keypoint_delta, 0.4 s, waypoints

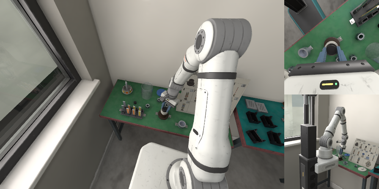R 160 704 412, -14 98 -15, -72 0 70, 34. Base. Camera 1547, 0 80 60, 100 0 0

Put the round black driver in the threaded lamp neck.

R500500500508500492492500508 B500500500
